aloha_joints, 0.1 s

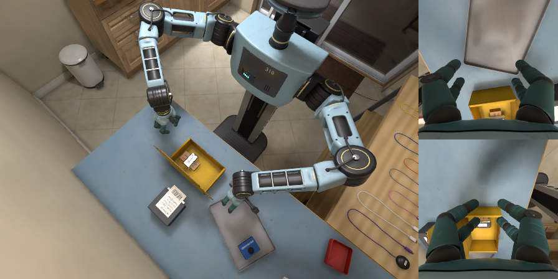R joints 109 46 -112 105 -80 78 55, 469 -187 174, 0 0 -100, -100 0 0, 30, tips 19 -23 131, 19 23 131, -19 24 131, -19 -23 131. L joints 109 43 -124 97 -85 72 40, 505 242 123, 4 13 -99, 98 -18 2, 91, tips 19 53 131, 19 -54 131, -19 -53 131, -19 53 131. Torso joints 724. Base. Camera 658 185 963, -30 -23 -93, -66 75 3
[1.909, 0.743, -2.168, 1.689, -1.476, 1.260, 0.692, 0.81, 0.019, 0.053, 0.131, 0.019, -0.054, 0.131, -0.019, -0.053, 0.131, -0.019, 0.053, 0.131, 1.903, 0.808, -1.962, 1.829, -1.390, 1.369, 0.956, 0.27, 0.019, -0.023, 0.131, 0.019, 0.023, 0.131, -0.019, 0.024, 0.131, -0.019, -0.023, 0.131, 0.724, 0.000, 0.000, 0.000]

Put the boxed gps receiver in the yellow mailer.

[1.873, 0.782, -2.184, 1.507, -1.500, 1.263, 0.440, 0.81, 0.019, 0.053, 0.131, 0.019, -0.054, 0.130, -0.019, -0.054, 0.131, -0.019, 0.054, 0.131, 1.902, 0.807, -1.963, 1.828, -1.390, 1.369, 0.956, 0.27, 0.019, -0.024, 0.131, 0.019, 0.023, 0.131, -0.019, 0.024, 0.131, -0.019, -0.024, 0.131, 0.725, 0.000, 0.000, 0.000]
